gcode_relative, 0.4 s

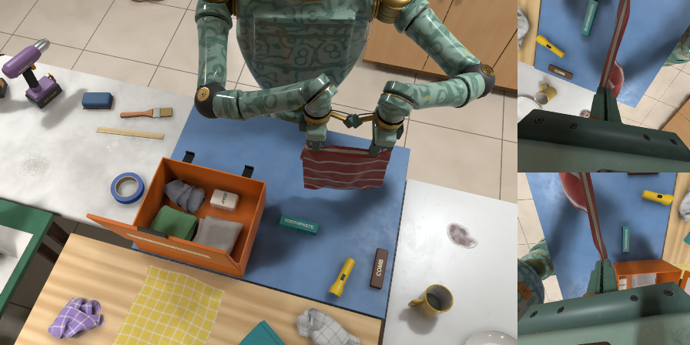R 411 44 310, 7 7 -100, 100 -7 6, 2. L 422 198 313, 6 -7 -100, -100 7 -7, 2. Base. Camera 1073 -58 1368, -47 -4 -88, -5 100 -2

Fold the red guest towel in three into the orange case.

T1 G91 G1 X0.0 Y0.0 Z0.0 A0.0 B0.0 C0.0 S2.4
T2 G91 G1 X0.1 Y-0.4 Z0.7 A0.0 B0.0 C0.0 S1.7
